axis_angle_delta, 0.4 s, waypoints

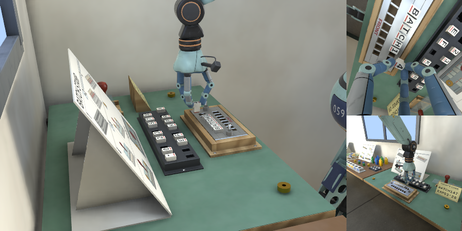R 512 -105 907, 1 0 -100, 100 -6 1, 19, tips 0 -31 148, 9 5 147, -9 6 147. Base. Camera 880 904 1307, -27 -88 -38, -95 32 -5

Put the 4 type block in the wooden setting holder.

position: -2.4 -0.3 -0.6; rotation: -0.03 0.96 -0.29 0.5; gripper: 0.4; thumb: 0.0 0.5 -0.1; index: -0.1 -0.2 0.0; middle: 0.1 -0.3 -0.1
